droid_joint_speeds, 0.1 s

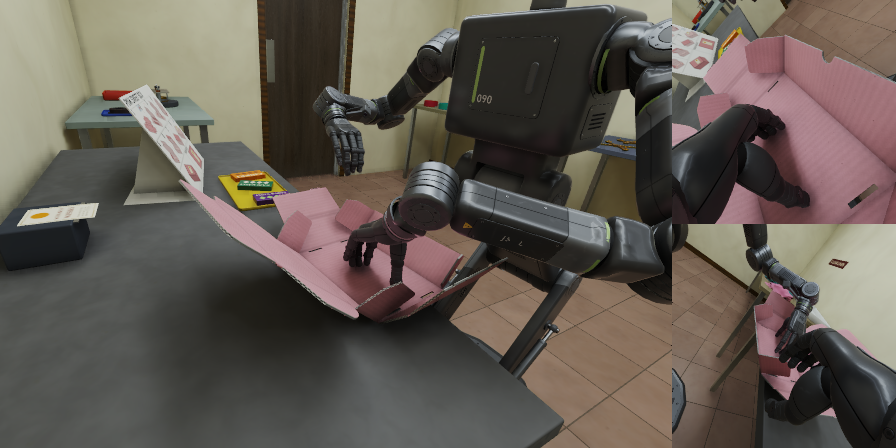R joints -30 53 25 128 111 -66 -64, 260 -244 906, 11 40 -91, 25 87 41, 53, tips 15 13 124, 20 81 126, 4 81 125, -12 81 121, -28 83 109. L joints 43 28 -55 97 75 -73 -49, 392 32 796, 1 -1 -100, 14 99 -1, 89, tips 15 6 124, 21 -98 125, 3 -98 124, -12 -98 122, -27 -98 106. Torso joints 294. Base. Camera 764 411 1143, -52 -74 -43, -83 56 5

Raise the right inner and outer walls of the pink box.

[0.09, -0.40, -0.10, -0.87, 0.33, -0.41, -0.99, 0.45, 0.000, 0.000, 0.000, 0.000, 0.000, 0.000, 0.000, 0.000, 0.000, 0.000, 0.000, 0.000, 0.000, 0.000, 0.000, 0.00, 0.00, 0.00, 0.00, 0.00, 0.00, 0.00, 0.11, 0.000, 0.000, 0.000, 0.000, 0.000, 0.000, 0.000, 0.000, 0.000, 0.000, 0.000, 0.000, 0.000, 0.000, 0.000, 0.000, 0.000, 0.000, 0.00]
